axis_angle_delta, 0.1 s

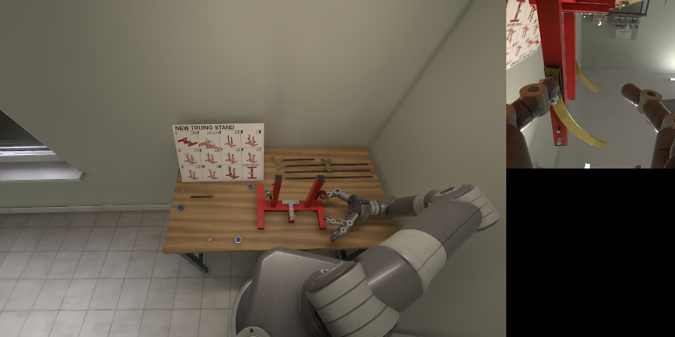R 436 -54 125, -21 98 0, -98 -21 0, 77, tips 0 -52 176, 30 124 158, 0 48 178, -30 125 157. Base. Camera 10 171 981, 54 12 -83, 22 -98 0

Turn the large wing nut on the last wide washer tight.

position: -1.7 -0.4 1.1; rotation: -0.71 -0.38 0.59 0.2; gripper: 7.4; thumb: 0.0 0.2 0.0; index: 0.0 0.1 -0.1; middle: 0.0 0.0 0.0; ring: 0.0 0.0 0.0
base: 0.0 0.0 0.0
